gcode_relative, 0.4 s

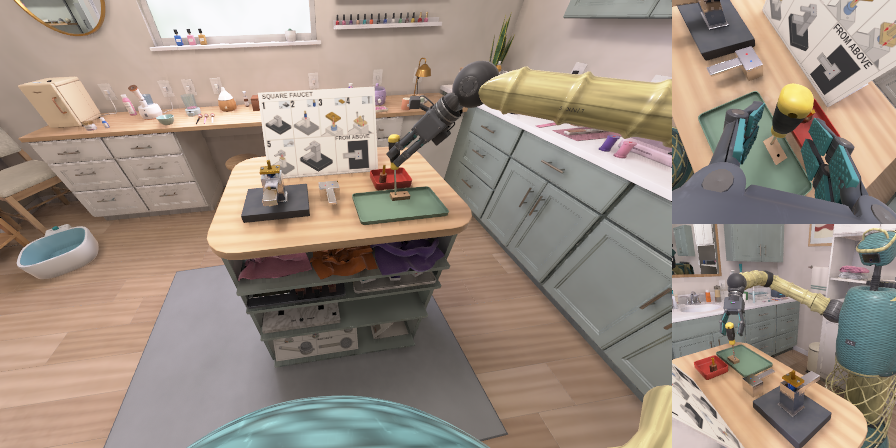R 785 -245 160, 38 46 -80, 77 -63 0, 61. Base. Camera 132 -35 463, 76 -2 -65, -4 -100 -2

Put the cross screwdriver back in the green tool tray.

G91 G1 X-1.1 Y-0.1 Z-1.3 A0.6 B0.4 C0.0 S60.6
